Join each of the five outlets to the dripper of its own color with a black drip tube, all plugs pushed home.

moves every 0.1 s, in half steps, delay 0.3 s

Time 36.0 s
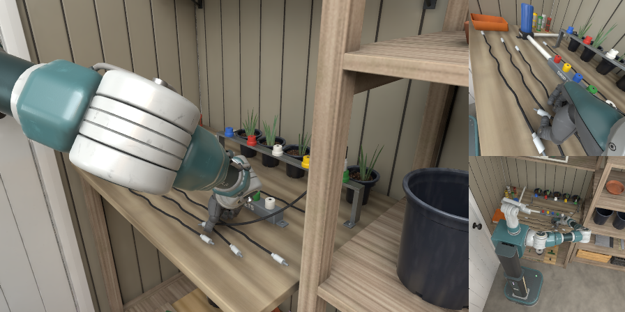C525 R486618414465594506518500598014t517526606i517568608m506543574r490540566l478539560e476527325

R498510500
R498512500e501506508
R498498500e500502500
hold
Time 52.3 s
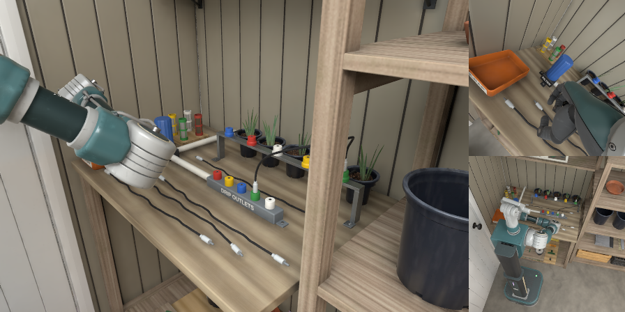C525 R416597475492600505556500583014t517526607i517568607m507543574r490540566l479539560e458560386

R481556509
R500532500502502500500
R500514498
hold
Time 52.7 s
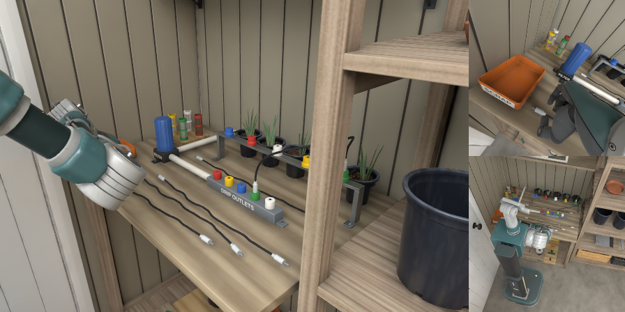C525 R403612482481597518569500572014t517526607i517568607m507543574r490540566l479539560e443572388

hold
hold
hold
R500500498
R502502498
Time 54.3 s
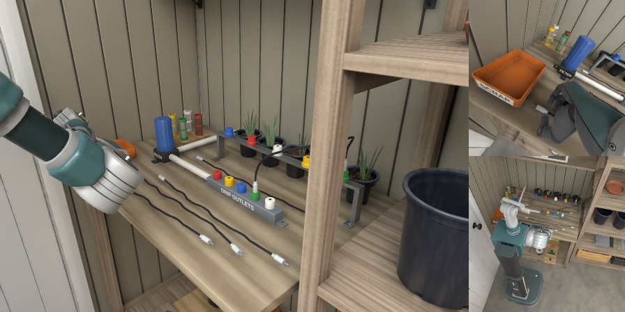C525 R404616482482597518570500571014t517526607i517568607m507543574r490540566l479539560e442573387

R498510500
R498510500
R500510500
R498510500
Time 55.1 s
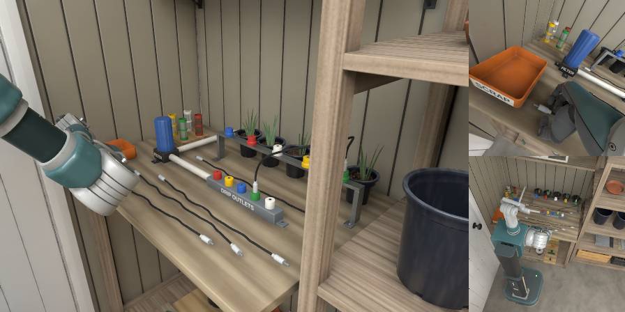C525 R404620484482597518572500570014t517526607i517568607m507543574r490540566l479539560e440574388

hold
Rt500504500i500496500
Rt500505500
Ri500495501
Ri500495500
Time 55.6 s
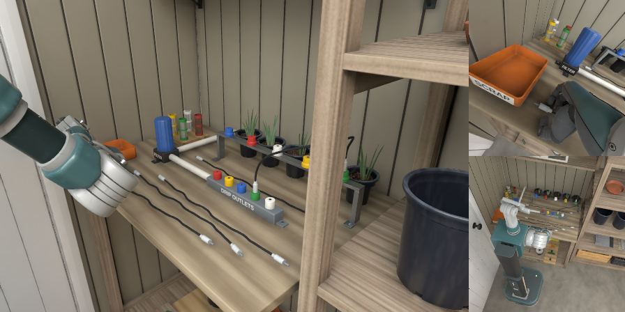C525 R404621483482597518572500570014t517526607i517567607m507543574r490540566l479539560e439575387

Rt500501500i500495500
Rt500502500i501494500
Rt500503500i500495500
Rt500503500i501495500
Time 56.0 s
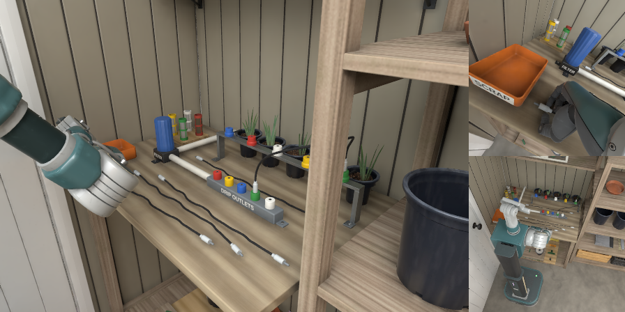C525 R404621483482597518572500570006t517531607i518561608m507543574r490540566l479539560e439575387

Rt500500499i500499499
Rt501504497i501494496m500500499r500500499l500500499
Rt501510494i502490493m500500497r500500497l501500497
Rt502513493i503488492
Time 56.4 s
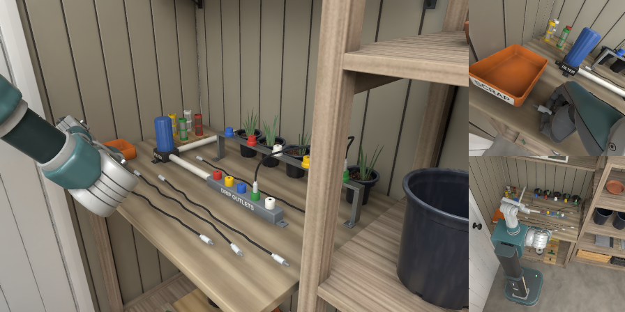C525 R404621483482597519572500570002t517533607i519557609m507543574r490540566l479539560e439574387

Ri502489493m500500497r500500497l501501497
Rt502513494i503487493m500500497r500500497l501500497
Rm500500497l500500498
Rm500500497r500500497l500500498
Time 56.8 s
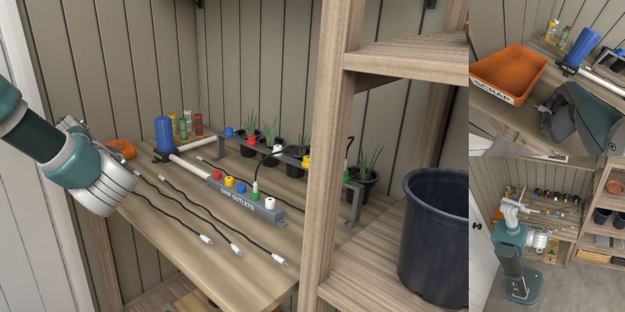C525 R404621483482597518572500570000t518535605i519555607m507544571r490540563l479539557e439574387

Rt501513493m500500497l500500498
Rt502518489i504483488m500500497r500501498l500501498
R498496500t503527481i506475479
R498492500t504529477i507473475m500501498r500501498l500501499
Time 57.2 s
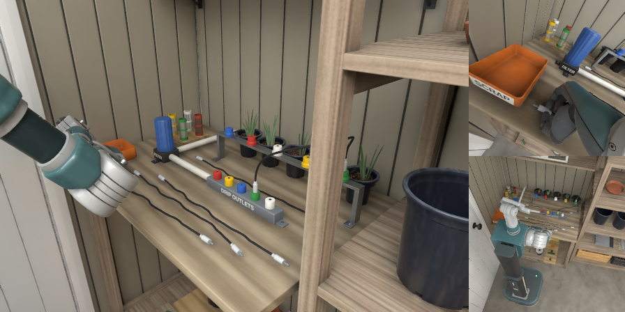C525 R404621483482597518572500570000t518535606i519555608m507544567r490540559l479539554e439574387

R498484500t504530477i507472475m500501498l500501499
R498472498i507471474r499501499l500501499
R500444498i508471473r499501499l500501499e514484512
R501414496497500496500e522474523
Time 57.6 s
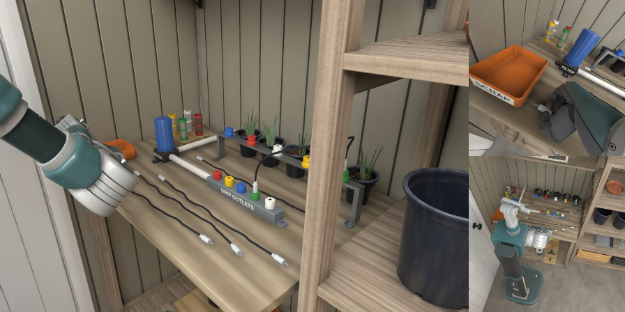C525 R404620483482597518572500570000t518536606i519556608m507544564r490541557l478541552e439574387

R506388487490498489500e524464539
R507374479483496484500e522454551
R510368472478496479500e520444560
R511368470476494475500e521426570
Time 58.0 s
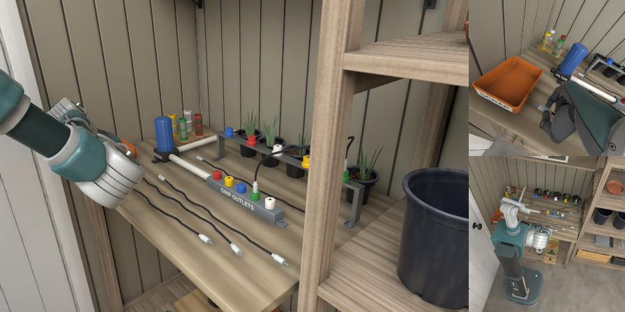C525 R404607483483597518572500570000t518537606i518556608m507545563r490542556l478542551e442571390

R513370468474494474500e537390577
R513374468474494476500e551346579
R513388470476494475500e555316566
R516402471478496477500e542310548
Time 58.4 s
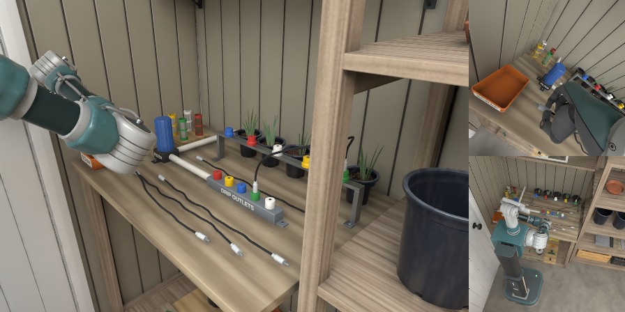C525 R407580477498600503570499572000t518537606i518556608m507545563r490542556l478542551e446560401

R524404470478496477500e527312528
R539398467473494472500
R563402464471492468500t504527479i508470472r500501499e515310479
R589420462470492466500e511312454
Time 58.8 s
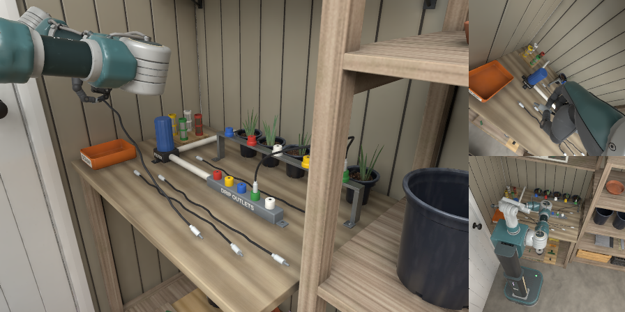C525 R411558470514598488567499574000t518538605i518557609m507545563r490542556l478542551e456527414

R610444464472490466500e508330434
R620470467475490468500e505374430
R625490472477490471500e514428435
R626510476480490475500e529478443
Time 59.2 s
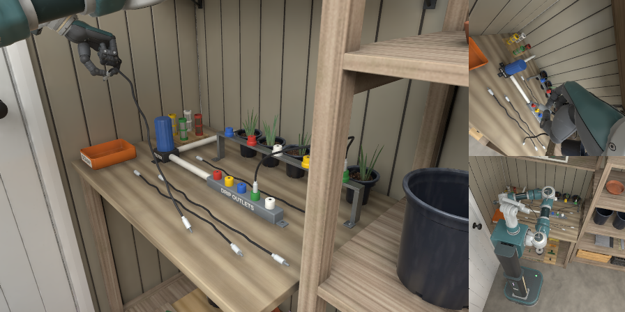C525 R427539462536589471563500578000t518538605i518557609m507545563r490543556l478542551e460489411

R626524480484490476500i508469471e535506452
R625534482486492476500e534512456
R621540485488492478500e531520463
R619544487489490480500e536534462
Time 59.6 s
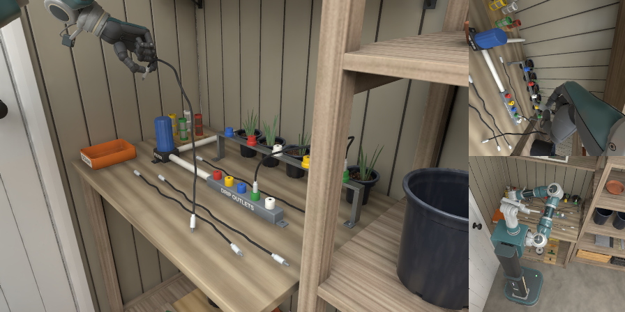C525 R454538456555574462557501582000t518538605i518557609m507545563r490543556l478542551e463472398

R617548487489490481500
R619552485489492481500
R619550487491492479500
R617550487493490479500e534566462
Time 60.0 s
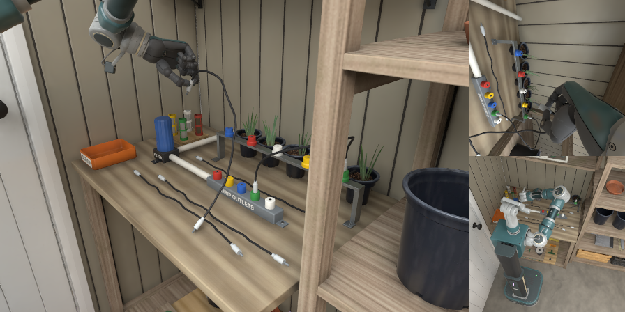C525 R480546453567562459552500585000t518538605i518557609m507545563r490543556l478542551e470475389

R616550488493490481500t503526480i508469470e539588453
R619552485491492481500e534594456
R619552487491492479500e523586466
R617552487493492479500e516580471
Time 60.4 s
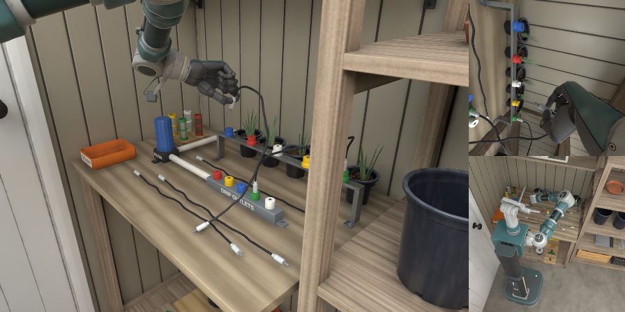C525 R505556450577549459547500588000t518538605i518557609m507545563r490543556l478542551e476485383

R615554484493492479500e511576480
R614558480493494479500
R596556481493496483500e498566502
R561548488496498488500
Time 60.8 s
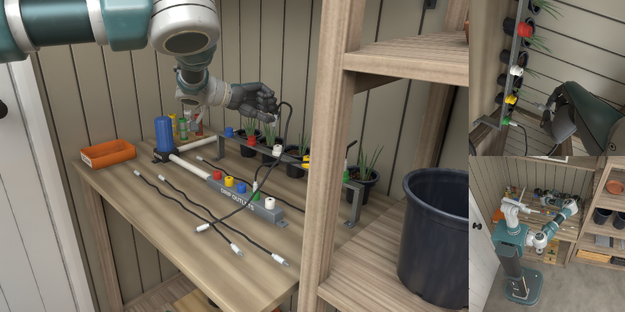C525 R531566446584535459543501590000t518538605i518557608m507545563r490543556l478542551e481502375

R528534496
R506518501501498496500
hold
hold
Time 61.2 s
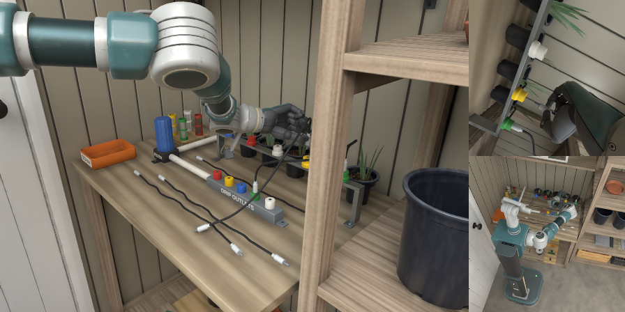C525 R549576442588524459542501591000t518538605i518557608m507545563r490543556l478542551e481514374

hold
hold
hold
Rt503526481i508469469
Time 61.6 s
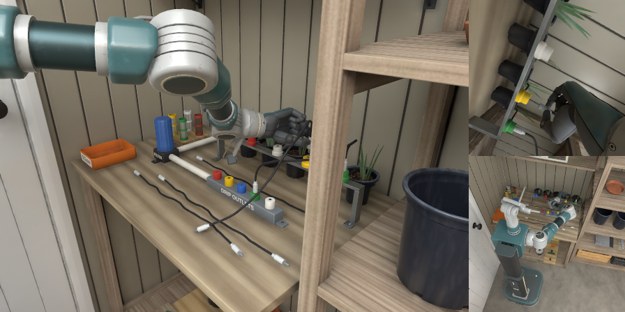C525 R550578442589523460541500591000t518538605i518557608m507545563r490543556l478542551e481516375

R496498501
hold
hold
R492506501504500499500
R490514500506500499500
